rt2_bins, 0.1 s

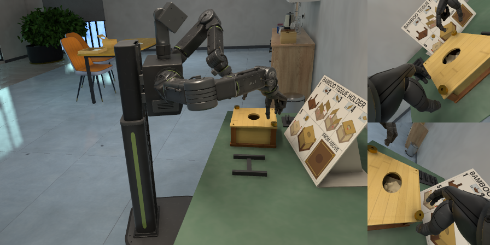R 475 -251 148, 0 1 -100, 75 66 0, 54, tips 12 6 104, 20 72 105, 5 73 105, -9 34 52, -19 33 46. L 376 -8 151, 0 -1 -100, -95 32 0, 52, tips 12 -8 105, 20 -75 106, 6 -71 105, -8 -34 51, -19 -34 46. Base. Camera 111 -1396 592, 1 93 -37, 100 -3 -6

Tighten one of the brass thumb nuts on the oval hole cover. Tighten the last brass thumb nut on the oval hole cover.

0 121 122 138 128 128 128 66 128 128 128 128 128 128 128 128 128 128 128 129 128 128 128 121 137 137 128 128 128 64 128 128 128 128 128 128 128 128 128 128 128 129 128 128 128 128 128 128
